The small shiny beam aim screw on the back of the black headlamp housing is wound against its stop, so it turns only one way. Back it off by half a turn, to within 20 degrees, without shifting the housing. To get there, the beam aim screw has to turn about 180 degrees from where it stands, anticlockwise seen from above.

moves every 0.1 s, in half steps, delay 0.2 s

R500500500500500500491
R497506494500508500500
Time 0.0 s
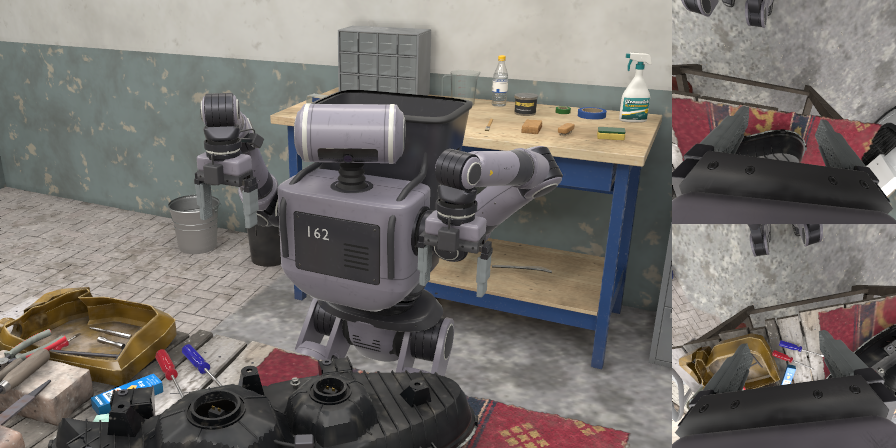C522 R446633586500600500589501455094e443608652 L550649546500600500589500454094e596614597

R494516485498522498482
R489528471498538496500e482520480
R481538460498554496492e474534469
R479544454498562496500e478538466
R481546454496564496491e484538468
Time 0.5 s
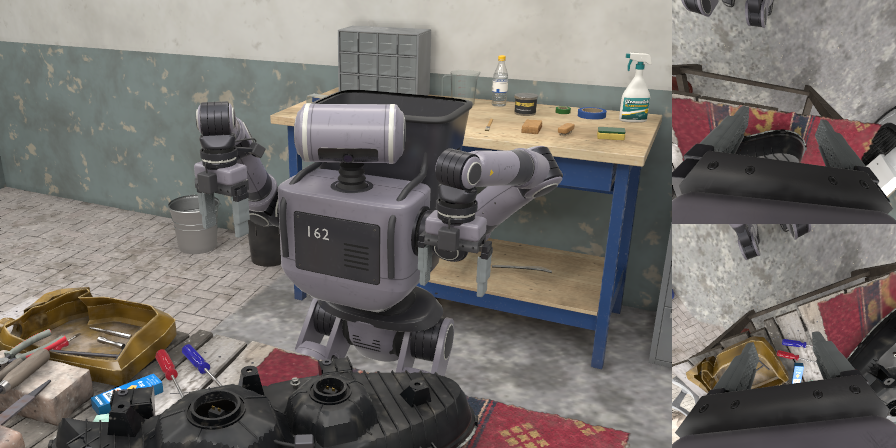C522 R444638582501600499577499436067e441610650 L550649546500600500589500454094e596614597

R481546454495564494500e492538469
R481546454497564494491e496542468
R481548456497564494500e498542468
R481550458497564492491e503544470
R483552460499564492500e507546469
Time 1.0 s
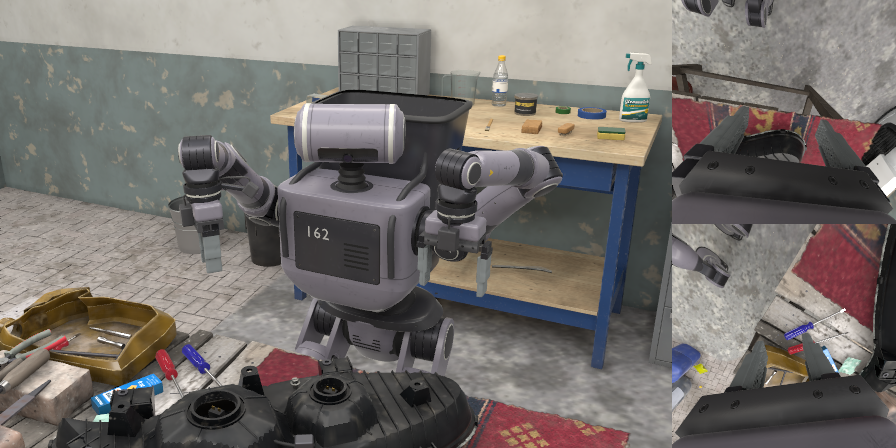C522 R438652568504600494520494402050e437624638 L550649545500600500589500454094e596614597

R484552462499562492491e507548471
R486554463499562492500
R486558467499564490500e494536485
R491560471499564490500e474516499
R489560477501564490500e463510508
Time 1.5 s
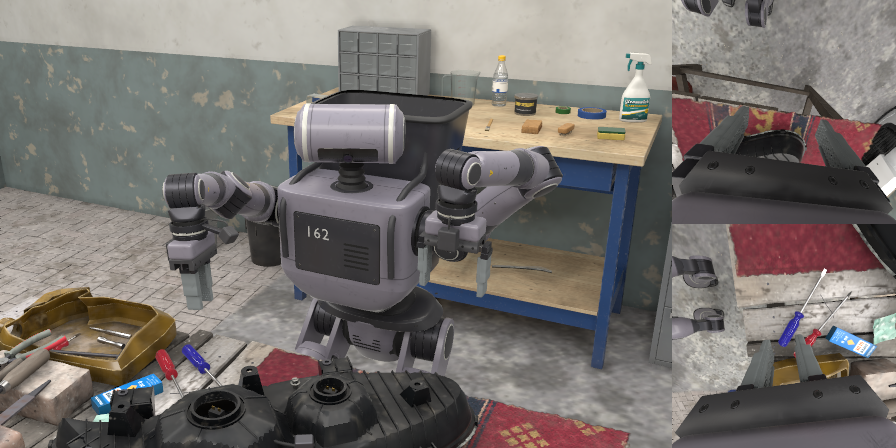C522 R434668558507599490459494409032e438636631 L550649545500600500589500454094e596614597

R494556483501556490500e465506508
R497548488499546492500
R497536494499536494500
R500524498500526496500
R500514500502514496500
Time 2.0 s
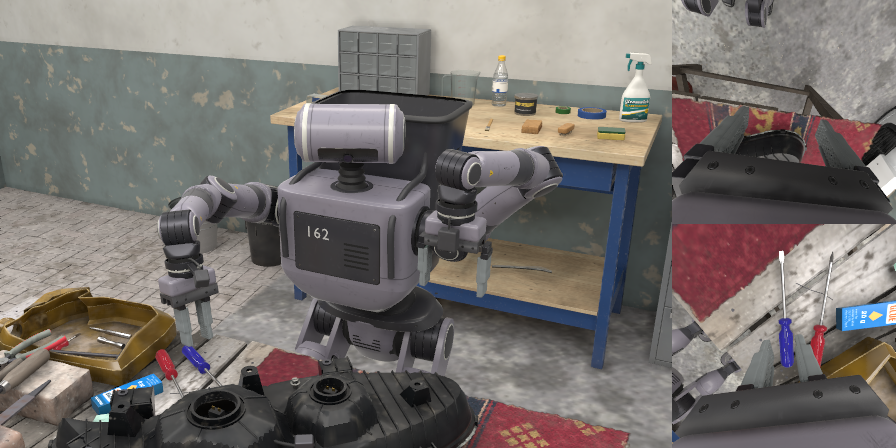C522 R433681554509599486422498437032e431638633 L550649545500600500589500454094e596614597

R500504500500504498500
hold
R500498500500500500500
hold
hold
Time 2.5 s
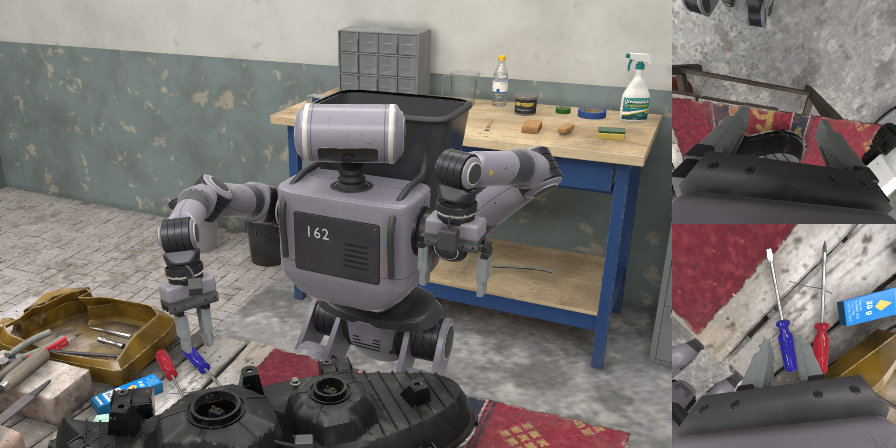C522 R433684554510598485417500444032e428638634 L550649546500600500589500454094e596614597

hold
R502504500
R502508498
R499510494
R499510494
R502510496
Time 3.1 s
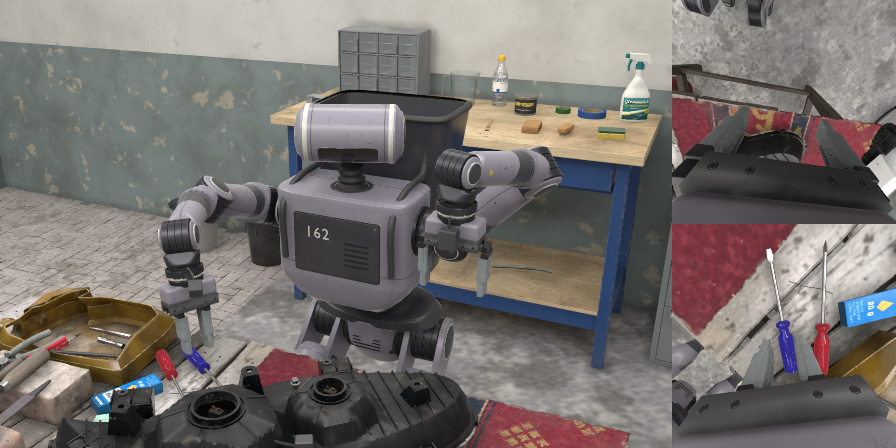C522 R433685553510598486417500445032e429639633 L550649546500600500589500454094e596614597

R500510498
R500510500
R500510500
R500510500
R500512500
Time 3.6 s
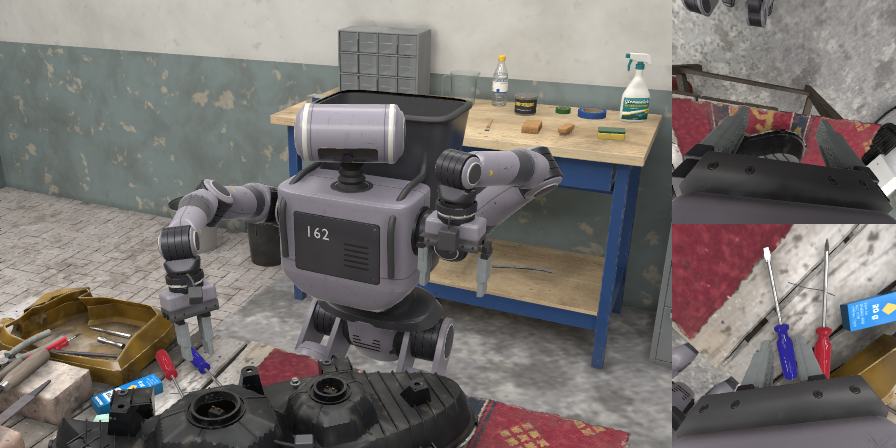C522 R433687553510598486417500444032e429640633 L550649546500600500589500454094e596614597

R500512500
R500512500
R498512500
R498510500
R500508500
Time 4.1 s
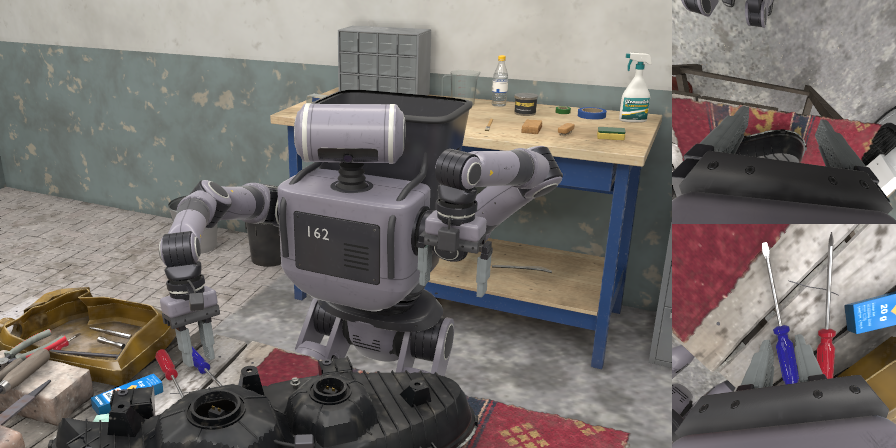C522 R433691553510598486417500444032e428640633 L550649546500600500589500454094e596614597

R500508500
R500510500
R500510500
R500500500
hold
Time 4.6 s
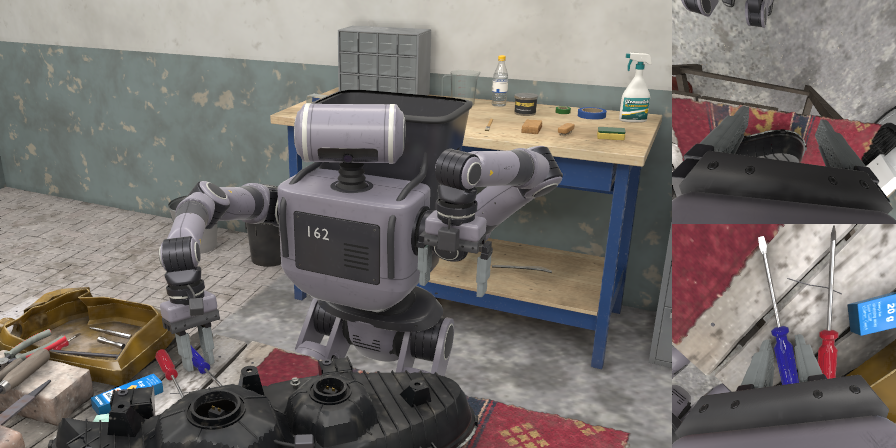C522 R433693553510598485417500445032e427641633 L550649546500600500589500454094e596614597

hold
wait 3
R502498500500500500468
R502498500500502502500
hold
R500500500500500500500
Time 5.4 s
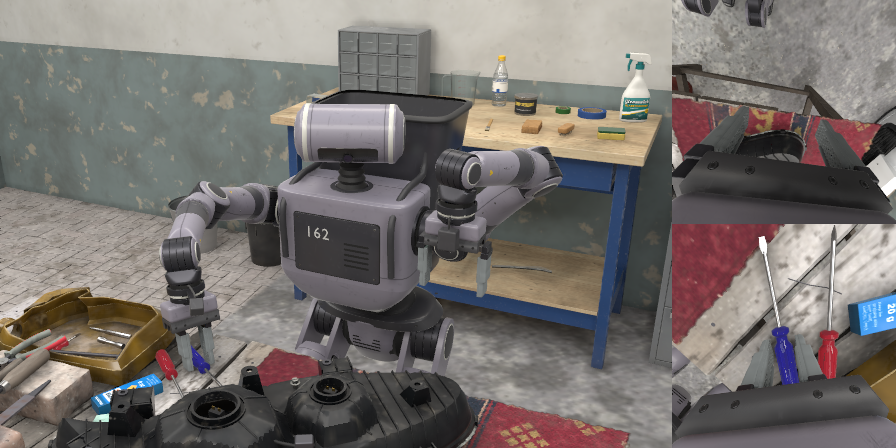C522 R433693553510598486417500445032e427641633 L550649545500600500589500454094e596614597

hold
hold
hold
hold
hold
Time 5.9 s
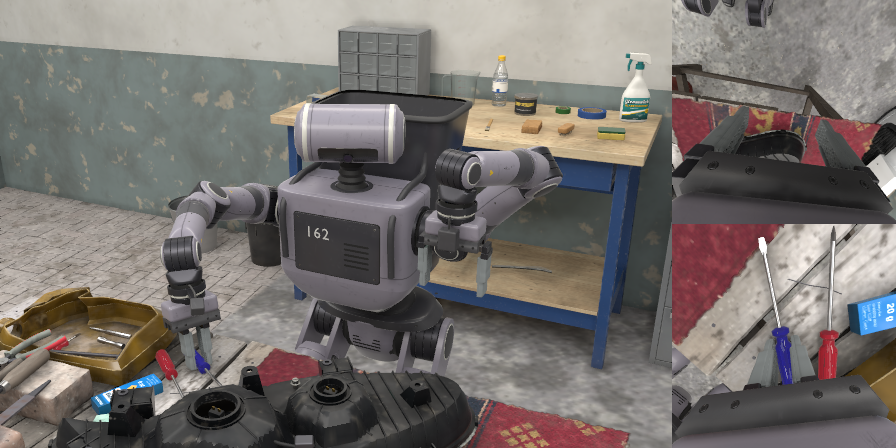C522 R433693553509599486416500445021e427641633 L550649546500600500589500454094e596614597

hold
hold
hold
hold
R500498500 L500498500
R500490500e500492500 L500492500e500492500
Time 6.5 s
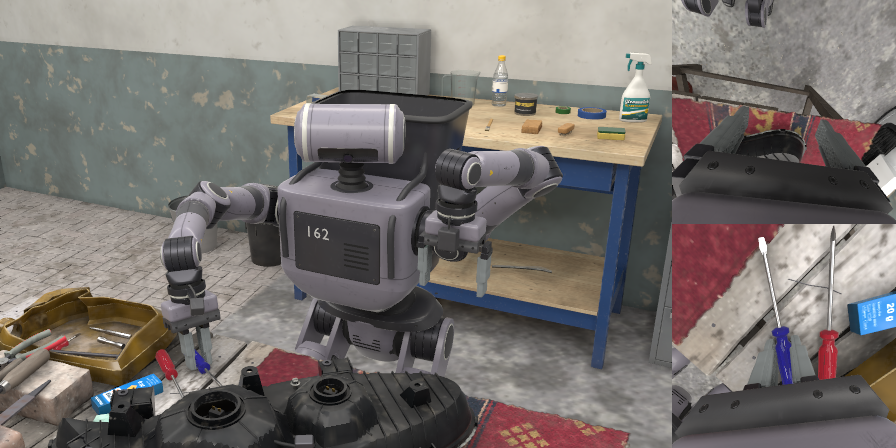C522 R433693553509599486416500445021e427641633 L550649546500600500589500454094e596614597

R500480498e500480500 L500482500e500480500
R500470500e500470500 L500470500e500470500
R500464500e500464500 L500462500e500464500
R500454500e502458500 L500454500e498458500
R500446500e504456500 L500448500e496454500
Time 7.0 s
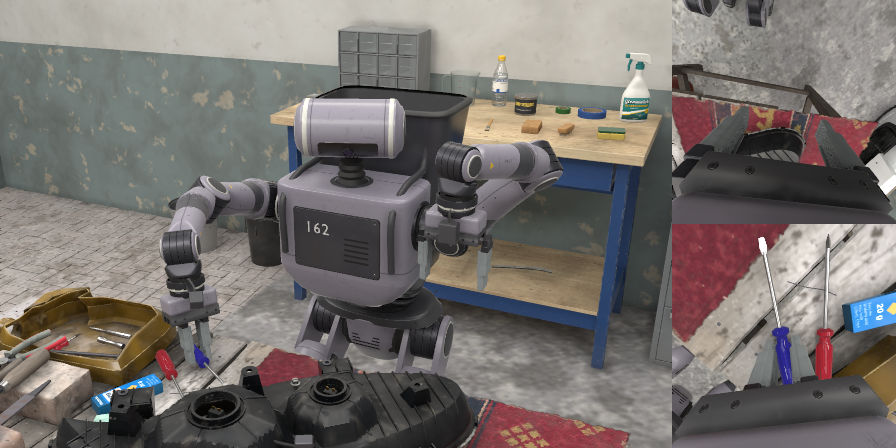C522 R433689552509599486416500445021e427637633 L550645545500600500589500454094e596610597

R500452500e502456500 L500454500e498456500
R500458500e500458500 L500458500e500458500
R500458500e500458500 L500458500e500458500
R500458500e500458500 L500458502e500460500
R500460500e500460500 L500462500e502460500
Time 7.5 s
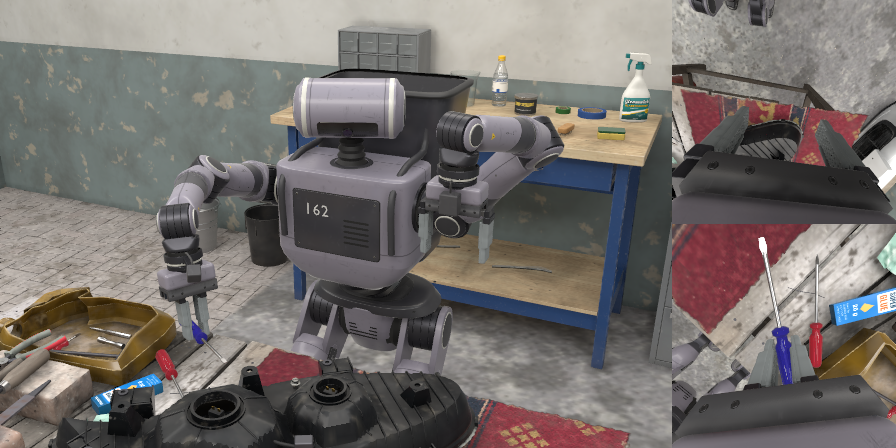C522 R433675552509599486417500445021e428625633 L550632545500600500589500454094e595597597

R500460500e500460500 L500462500e500460500
R500458500e500460500 L500458500e500460500
R500460500e500460500 L500460500e500460500
R500462500e500460500 L500462500e500460500
R500460500e500460500 L500460500e500460500
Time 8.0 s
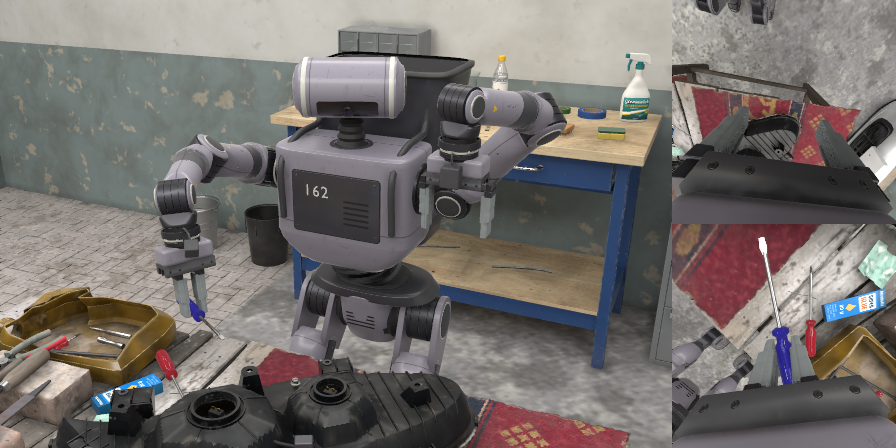C522 R433664552509599486416500445021e428614633 L550620546500600500589500454094e595586597

R500458500e500460500 L500458500e500460500
R500460500e500460500 L500460500e500460500
R500462500e500460500 L500462500e500460500
R500462500e500460500 L500462500e500460500
R500458500e500458500 L500458500e500460500
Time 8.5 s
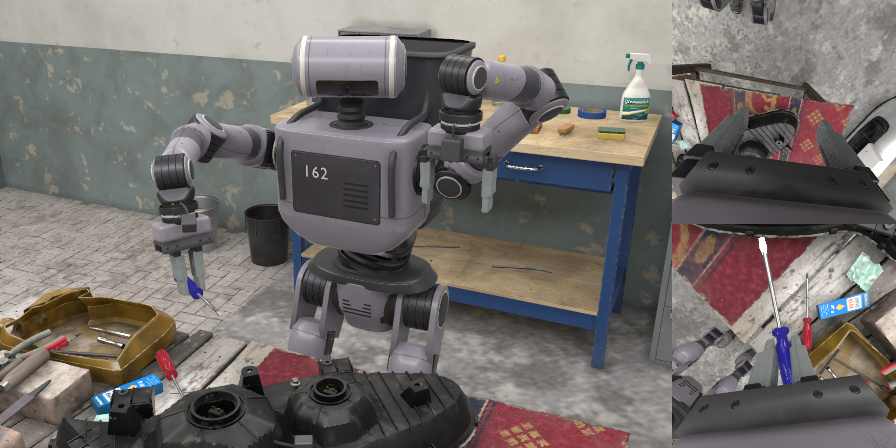C522 R433652552509599485416500445021e428602633 L550609546500600500589500454094e595575597

R500460500e500460500 L500460500e500460500
R500460500e500460500 L500462500e500460500
R500466500e498460500 L500466500e502462500
R500472500e496464500 L500474500e506464499
R500484500e496478500 L500484500e504478500
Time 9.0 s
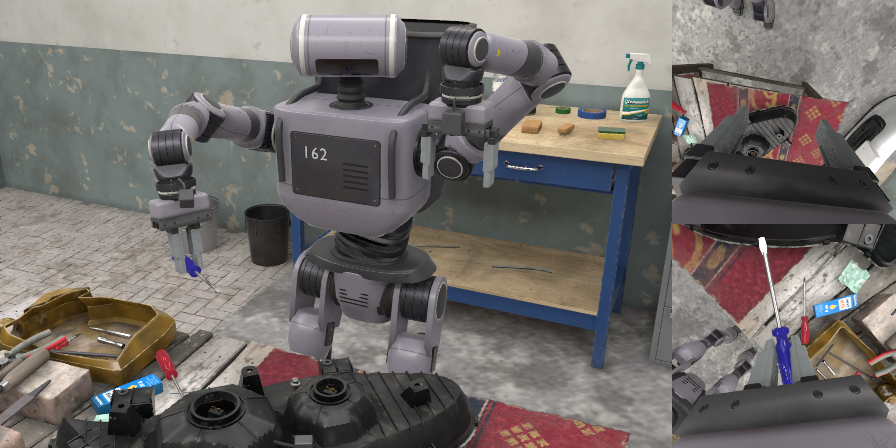C522 R433640552509599486416500445021e428589633 L550597545500600500589500454094e595561597

R500494500
hold
hold
hold
hold
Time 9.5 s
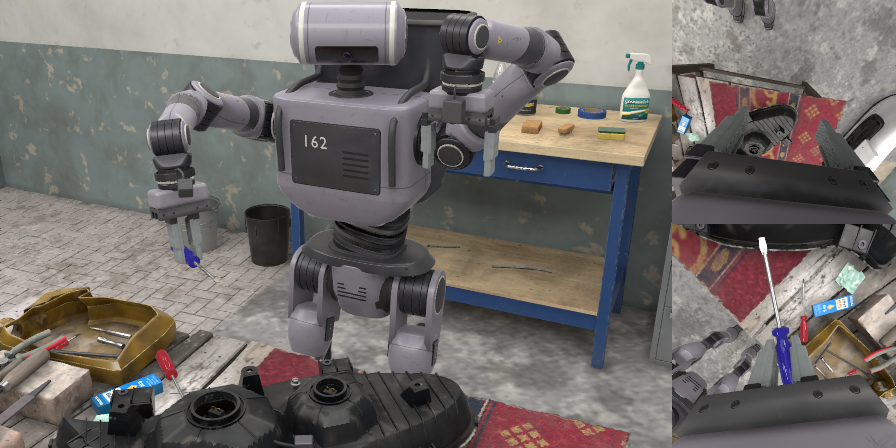C522 R433638552509599486416500445021e427586633 L550594545500600500589500454094e596559597

R500498504502512498500
R503498510506528495500
R502496514509544493500
R502496518513556490500
R502496520513562490500
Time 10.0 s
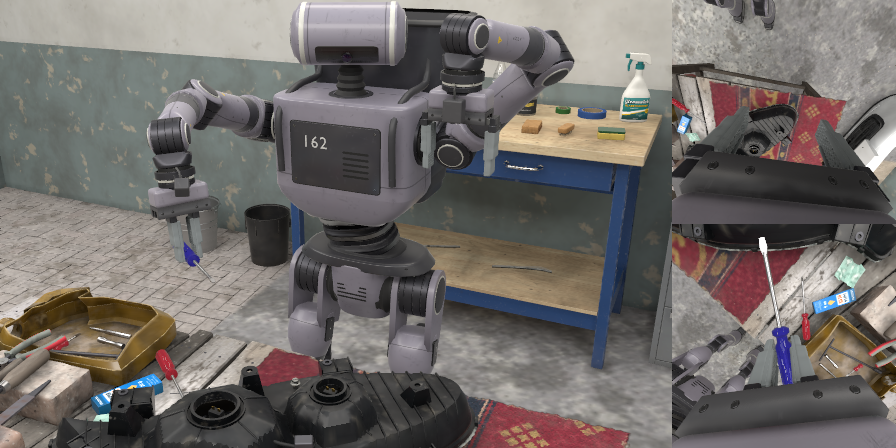C522 R433638553510599486411502454021e426585633 L550594545500600500589500454094e596559597

R504494522513564492500
R504494522513564494500
R502494520515562494500
R502494520515564494500e491498507
R504496520513564494500e483498508
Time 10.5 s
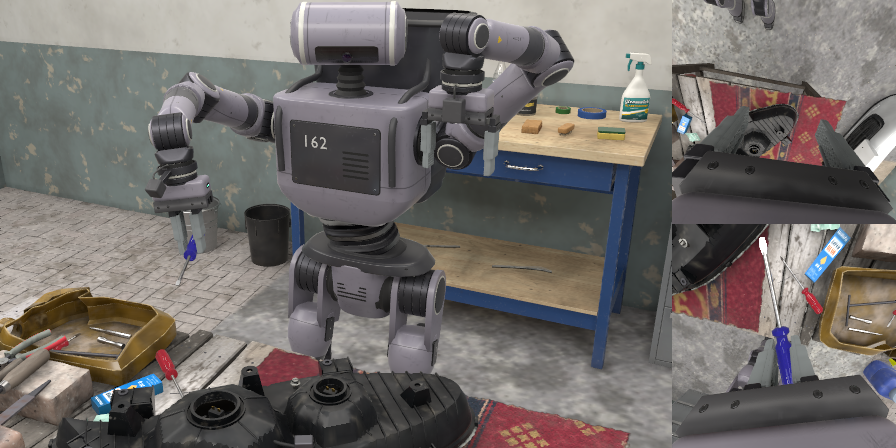C522 R434636559511599492401511511021e425582635 L550594545500600500589500454094e596559597

R502496522514562496500
R502494522514564496500
R504494520516564496500
R504496520516562498500e497496506
R502496518512554501500e492496505
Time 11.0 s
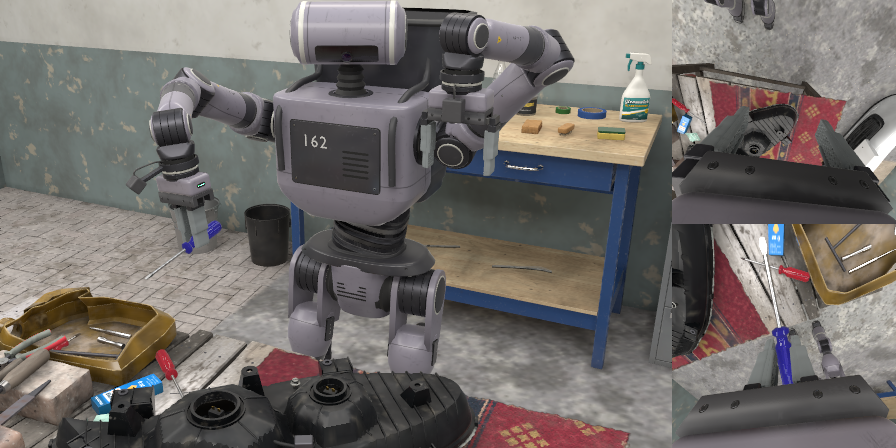C522 R435635565512599499431509572021e422579638 L550594545500600500589500454094e596558597

R502496514510544501500
R501496510508532499500
R503498506506520499500
hold
R500500502500502500500
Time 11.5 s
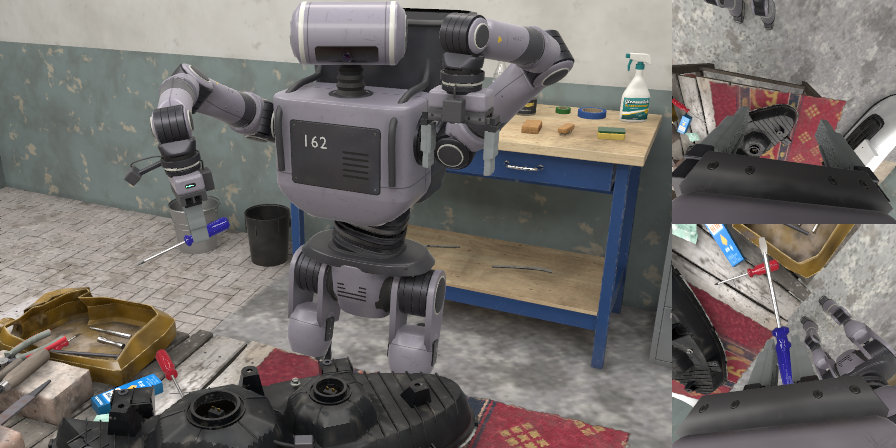C522 R435634569513599504466501594021e421578639 L550594545500600500589500454094e596559597

hold
hold
hold
L502500500
L508502499498502502500
L514502496496504504500
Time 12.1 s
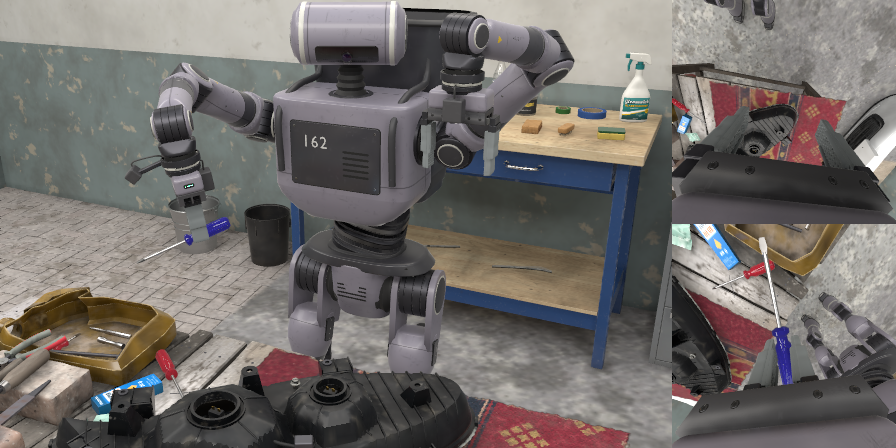C522 R435634569513599504469500595021e421578639 L550594545500600500589500454094e596559597

L519504494497506506500e517502512
L525506493495508507500e522502518
L531508492493510509500e532508519
L535512490491512511500e538512518
L537516490491514513500e541516522
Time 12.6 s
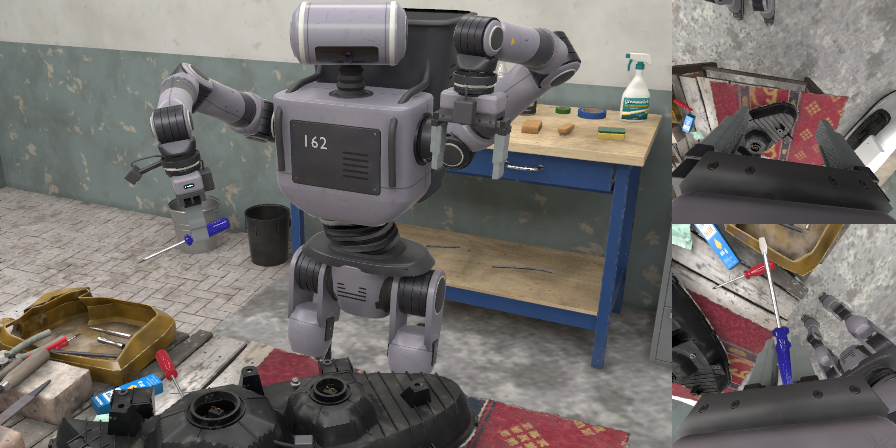C522 R435634569513599504469500595021e421578639 L555595544495600496586503450094e602560601

L539522490489518513500e545524523
L537526490488522515500e549530525
L533532490486524518500e551534524
L527538493484526520500e551542524
L519544494482530520500e549550521
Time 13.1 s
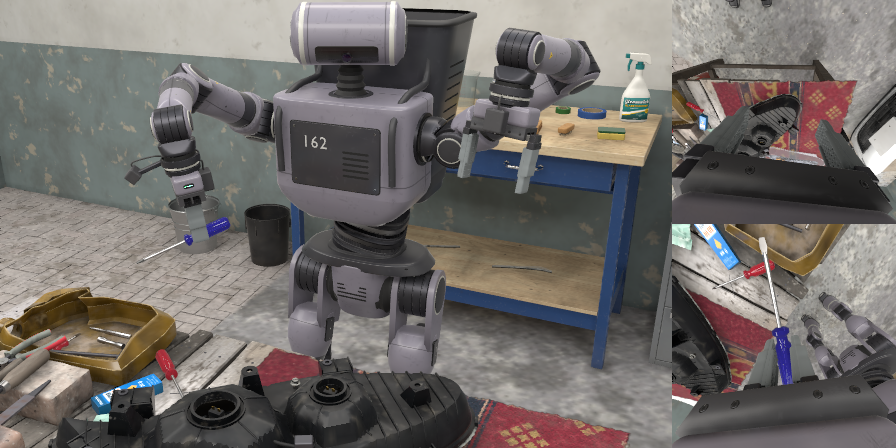C522 R435634569513599504469500595021e421578639 L564600541482598489577508437094e612565606

L509550493480534518500e546558517
L499554494478536517500e540560512
L491558495476540515500e535566508
L481560496471544511500e530572501
L467562496469546508500e521574492
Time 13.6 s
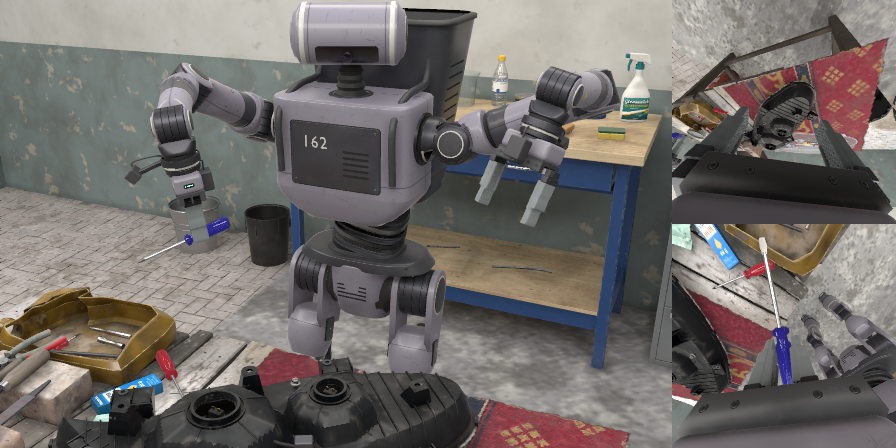C522 R435634569513599504469500595021e421578639 L569614539459589481553506415094e625580611

L451562497464550504500e512576483
L434558499462554502500e503576473
L414552502458558501500e492574461
L400544505451558497500e481570456
Re500502498 L383532513447562498500e470560451
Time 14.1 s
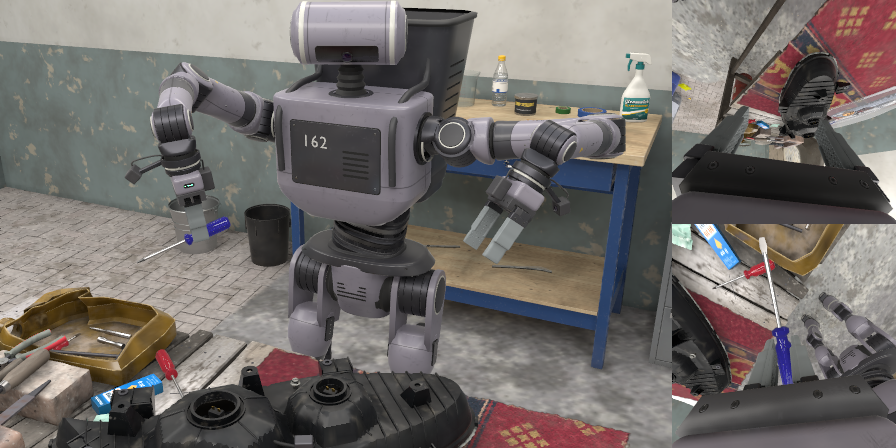C522 R435634569513599504469500595021e421578639 L555632538442578478503475403094e630605605

L372516524443566498500e464546446
L357502536436572499500e449538437
L358496546435568497500e440530436
L363492550431562496500e435516437
L372490543433552495500e431508439
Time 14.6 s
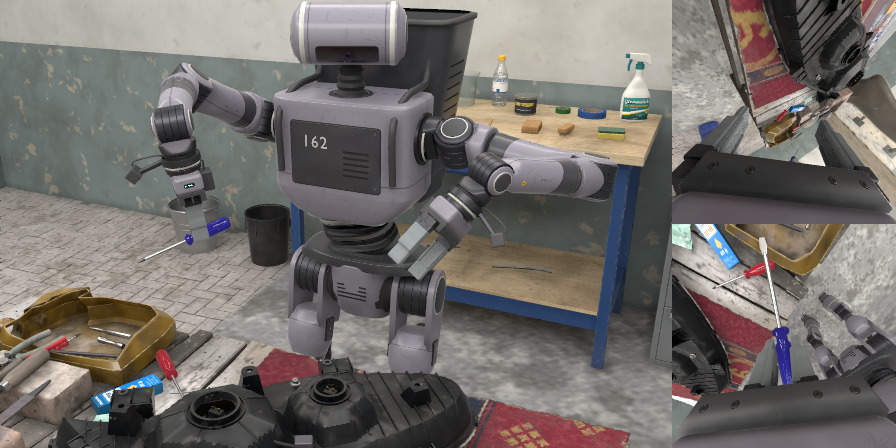C522 R435634569513599504469500595021e421578639 L520638544430568479451432446094e618618589

L389488535439540495500e434502447
L406486527445528498500e435500457
L418484525452522501500e444498466
L425480529454522501500e446496470
L429478532456520503500e449492474
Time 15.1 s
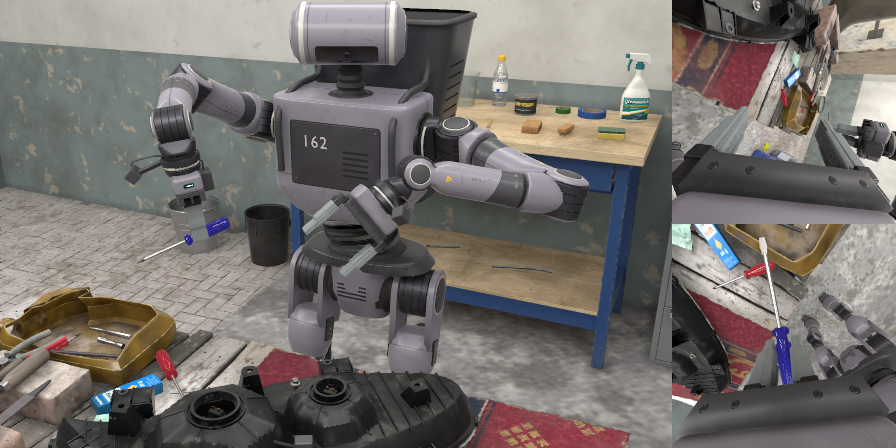C522 R435634569513599504469500595021e421578639 L490636553424559473437423510094e602619577

L434476538460520504500e449488478
L440476541462520504500e452488481
L448478540464518504500e456486485
L454478539468516506500e460488488
L460480539472516505500e467488490
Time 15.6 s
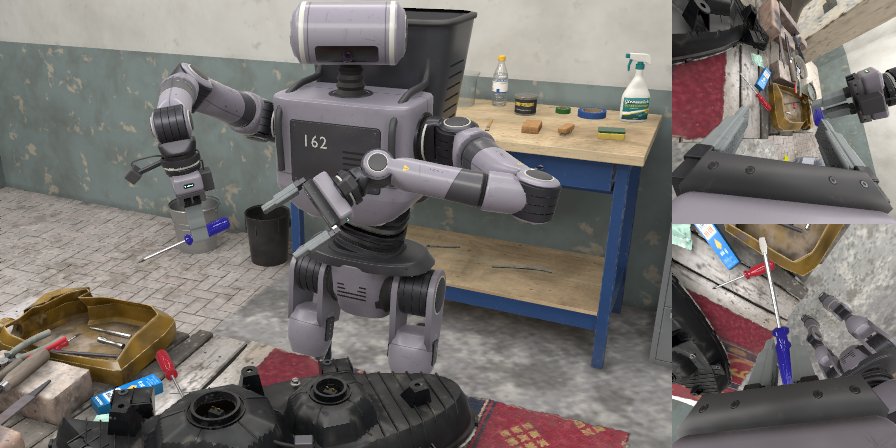C522 R435634569513599504469500595021e421578639 L471629563417545468445435552094e587616570

L468484536476514505500e469490493
L475488529482510504500e475492495
L483490524486508504500e485492496
L488496517490506501500e488496497
L493494509494504501500
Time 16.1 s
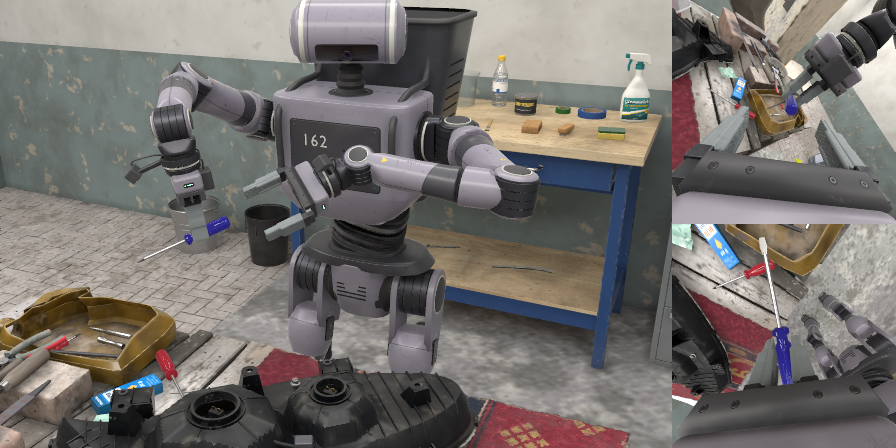C522 R435634569513599504469500595021e421578639 L460624572411533470456449574094e578613567

hold
hold
hold
L485506496500500500476
L471510491500500500460
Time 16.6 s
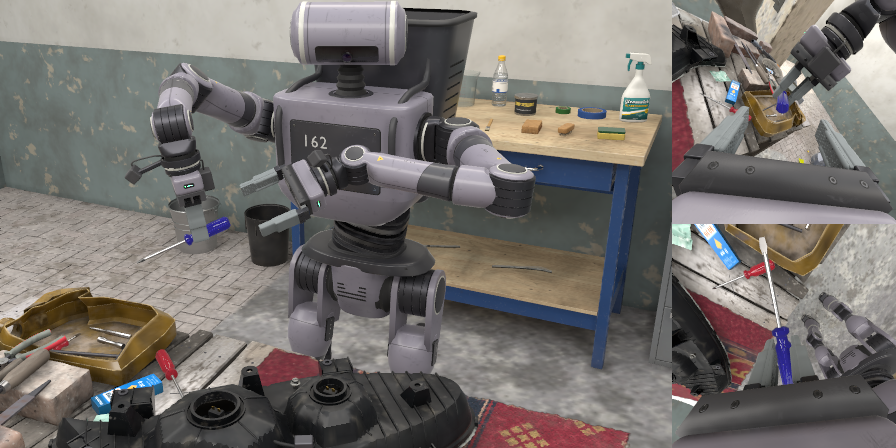C522 R435634569513599504469500595021e421578639 L458623575409531471459453578094e576612567

L456516487502500500460
L450518484502500500460
L450518486500500500480
L456514487498500500487
L467510490
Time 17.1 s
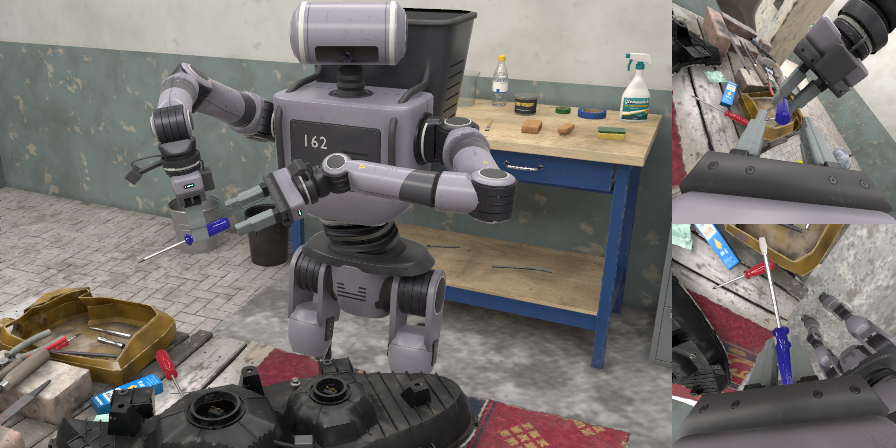C522 R435634569513599504469500595021e421578639 L447628571410531471459453578036e565615566

L475508493
L485506494
L492504497
hold
hold
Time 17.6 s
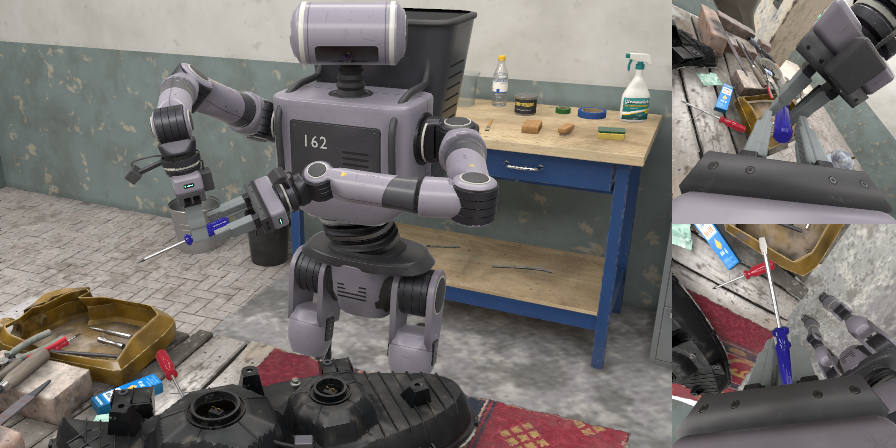C522 R435634569513599504469500595021e421578639 L440630569410531471459453578035e560616567

L500500500500500502466
hold
hold
hold
hold
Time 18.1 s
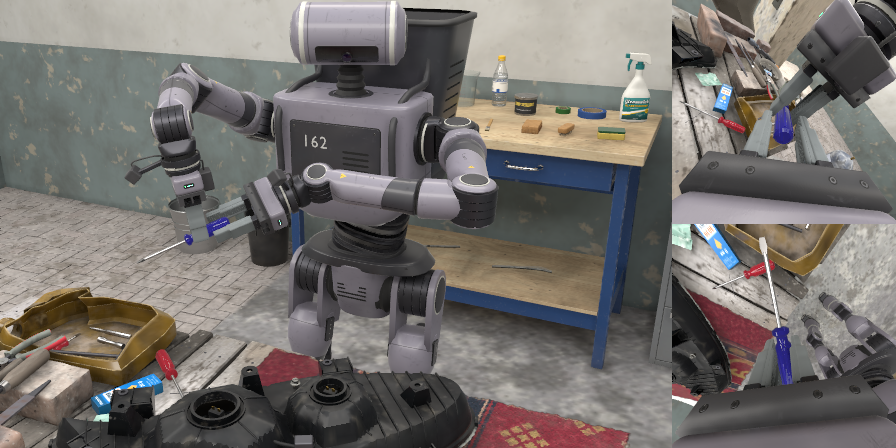C522 R435634569513599504469500595021e421578639 L440630569409530471459453578028e560617567

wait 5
L498498502
hold
hold
R502502498500500500519 L500498502
hold
hold
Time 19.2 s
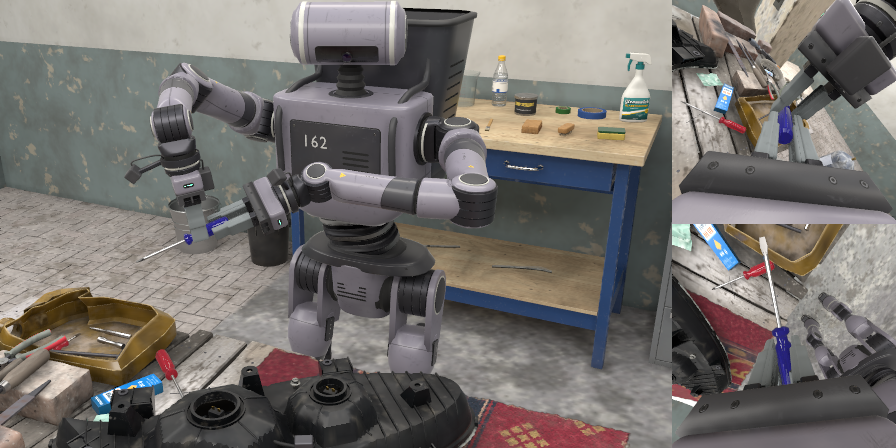C522 R435634569513599504470500595021e421578639 L440630569410531470458453578019e560617567

hold
hold
hold
hold
L500500500
hold
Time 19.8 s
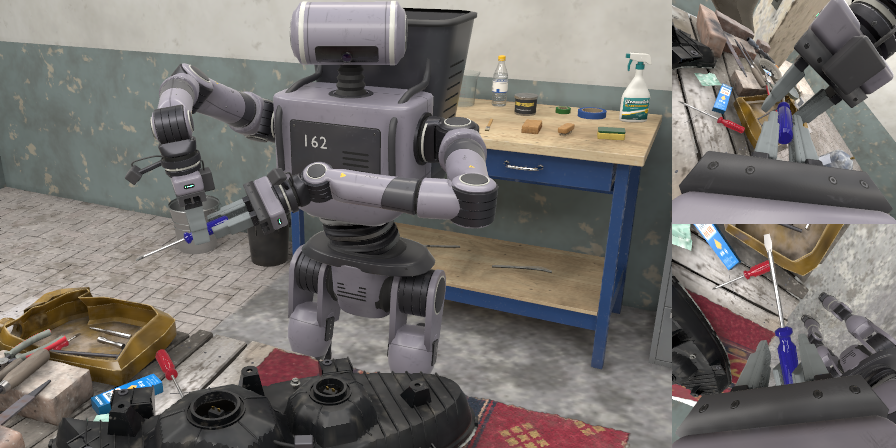C522 R435634569513599504470500595040e421578639 L440630569409530471459453578019e560617567

hold
R498490500
R498478500
R496462500
R494452499 L504498498502500498500
R494450497 L517492488511496495500
R494452499 L531484474521490492500
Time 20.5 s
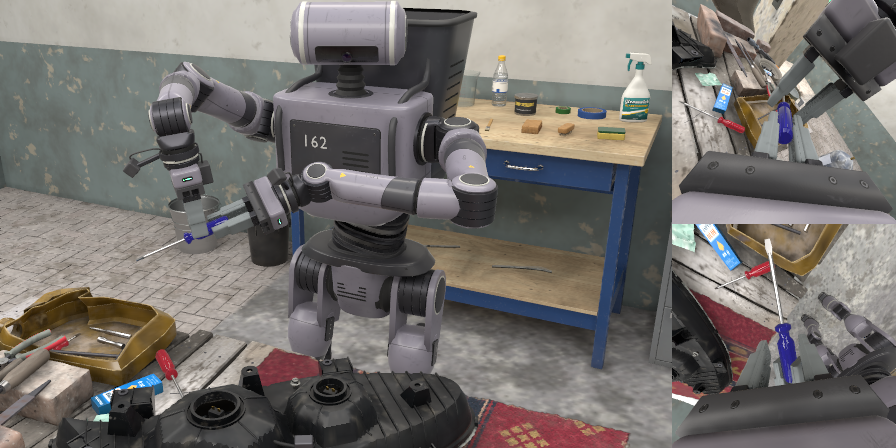C522 R435629569513599504470500595040e422577639 L440630569409530471459453578019e560617567

R496464498 L550476458533484486500
R498476498 L562470447542478481500
R500488500 L566470442544474481500
L564472440544472481500
L562476441542470479500
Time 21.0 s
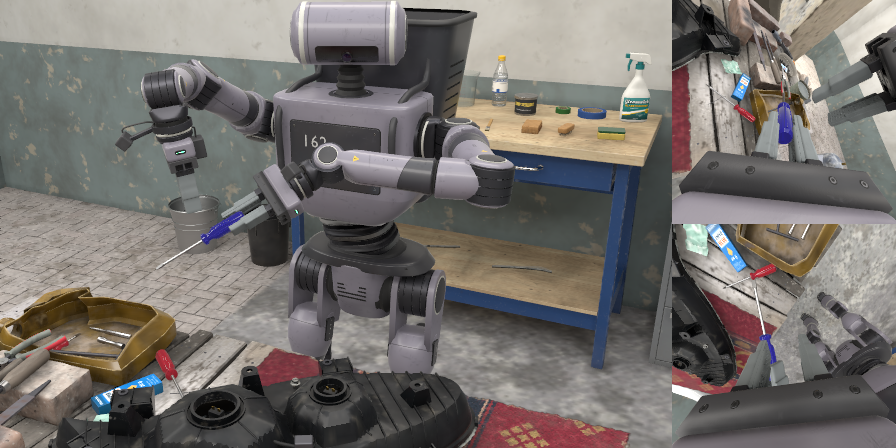C522 R433618569513599504470500595040e427576637 L451624561417547470445440559019e568606566

L560478439540466479500
L555482437538464480500
L553486436536462480500
L551490434534460480500
L549494434532460478500
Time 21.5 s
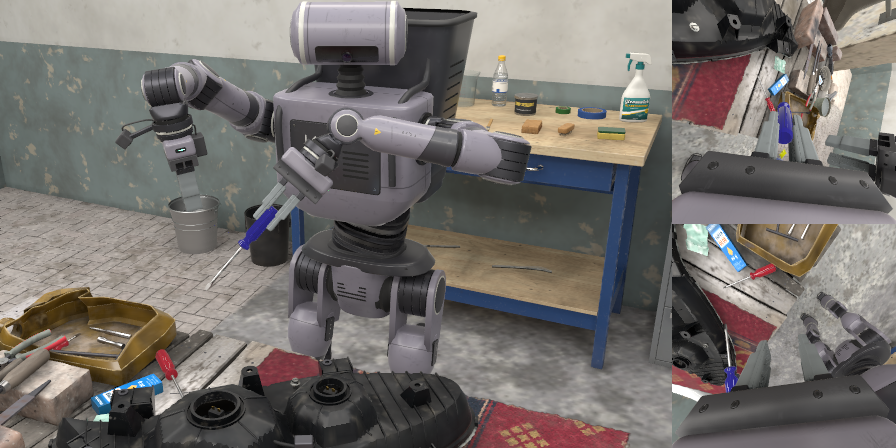C522 R433618569513599504470500595040e427576637 L468618544437572472423438513019e572597568

L545502433528458479500
L543508431526456479500
L538516427524454477500
L532526428520454478500
L521534439514460480500
